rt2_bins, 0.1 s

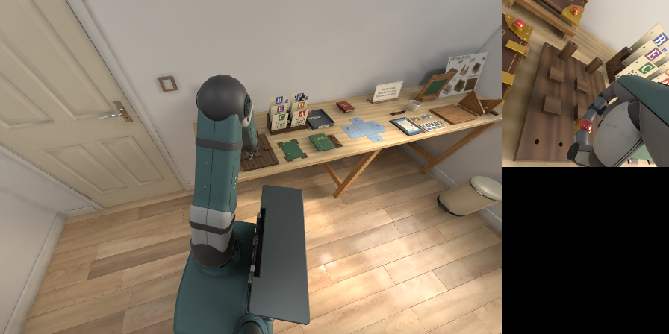R 33 -504 93, -1 0 -100, -7 -100 0, 6, tips 18 31 106, 18 61 108, 6 45 63. Base. Head -82 52. Camera -49 98 774, 9 -61 -79, -99 -14 0

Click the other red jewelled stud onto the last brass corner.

0 145 134 128 128 127 137 255 128 128 128 128 128 128 128 128 128 128 128 128 128 128
